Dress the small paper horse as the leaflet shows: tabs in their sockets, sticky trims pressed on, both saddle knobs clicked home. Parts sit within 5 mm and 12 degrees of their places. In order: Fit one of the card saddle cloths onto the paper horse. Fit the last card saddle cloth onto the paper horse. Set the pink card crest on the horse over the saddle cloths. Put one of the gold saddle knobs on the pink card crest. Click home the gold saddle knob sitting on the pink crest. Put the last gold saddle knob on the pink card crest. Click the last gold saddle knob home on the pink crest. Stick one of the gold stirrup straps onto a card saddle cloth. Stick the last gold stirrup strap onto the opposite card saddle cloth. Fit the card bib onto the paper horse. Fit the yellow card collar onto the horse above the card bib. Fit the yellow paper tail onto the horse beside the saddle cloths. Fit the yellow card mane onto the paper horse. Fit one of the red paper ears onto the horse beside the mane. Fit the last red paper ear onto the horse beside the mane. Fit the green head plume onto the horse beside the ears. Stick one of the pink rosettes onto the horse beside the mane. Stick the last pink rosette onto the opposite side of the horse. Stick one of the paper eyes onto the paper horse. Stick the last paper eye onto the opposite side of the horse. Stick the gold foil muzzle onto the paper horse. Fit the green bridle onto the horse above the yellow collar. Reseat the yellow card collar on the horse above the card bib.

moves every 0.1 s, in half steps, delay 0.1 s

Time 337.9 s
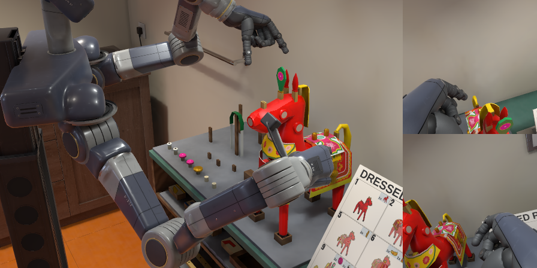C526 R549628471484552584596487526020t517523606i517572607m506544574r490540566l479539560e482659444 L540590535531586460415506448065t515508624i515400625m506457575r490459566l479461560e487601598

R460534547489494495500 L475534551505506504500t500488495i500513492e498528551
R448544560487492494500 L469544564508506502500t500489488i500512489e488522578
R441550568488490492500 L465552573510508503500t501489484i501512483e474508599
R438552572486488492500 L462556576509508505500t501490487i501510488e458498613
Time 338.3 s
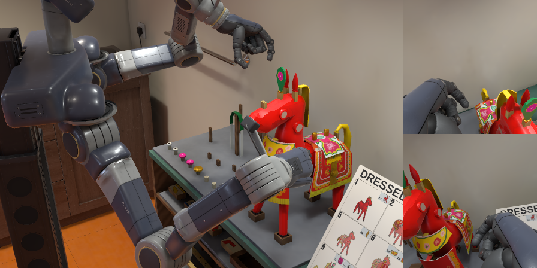C526 R540637482482559579594486532020t517522606i517572607m506544574r490540566l479539560e477668448 L535599547528588463413507452038t515490617i515417617m506457575r490459566l479461560e486605610

R437554574484488491500 L461558578511508505500t500495495i500505497e445494611
R437552576484490491500 L461558578511510505500t500497498i500500502m500500499r500500499l500500499e440502601
R439550576484490491500 L461558578511510505500t500496499i500504499r500501500l500501500e439514591
R440548579484488491500 L461558578511508505500t500500499i501502497r500500499e443530577
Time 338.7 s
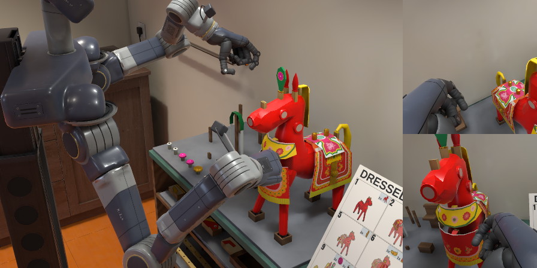C526 R527650498481569570590484541020t517522606i517572607m506544574r490540566l479539560e469679456 L526612564523592468409508458027t516482608i516423611m506457574r490459566l479461559e475605633

R441546583484488491500 L461556578509508505500t500498499i501504496m500500498r500500498l500500498e444546567
R442542586484488491500 L462558576509510505500t500498499i500502499m500500501r499500500l501500500e439554562
R445538590482488491500 L462558576509510505500t500499500m500500501
R450534594482486491500 L464558577511508505500t500497499i500504499m500500499r500500499l500500499
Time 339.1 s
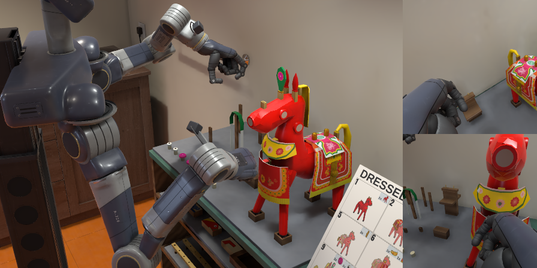C526 R514660516480579559585484551020t517522606i517572607m506544574r490540566l479539560e460687466 L518625582518595474407508465022t516480606i517428607m506457573r490460565l479461559e462614650

R454532595482486491500 L463556579512508503500t501497499i501505499m500500497r500500497l501500497
R459532599482486491500 L462558576512508503500t501500500i500500501m500500501r500500501l500500501
R463530602484486491500 L462558575511508505500t500500501i499497501m500500502r500500502l500500502e407554534
R467530601484486489500 L462558575511508505500t500501501r500500502l500500502
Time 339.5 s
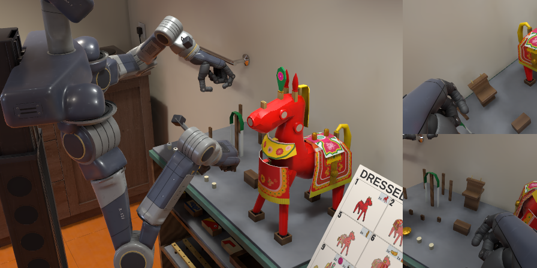C526 R505668537480587544577486562020t517522606i517572607m506544574r490540566l479539560e457690473 L510638599514597480404508472019t517478606i517431607m506457573r490460565l479461558e444628660

R471530602482486489500e536490512 L462558576509508505500i500498500
R473532603482486489500e552484515 L462558576509508505500e407570498
R473532603485486487500e556482524 L464558575512508503500e412570487
R473534603485486487500 L464558575512508503500e412558481
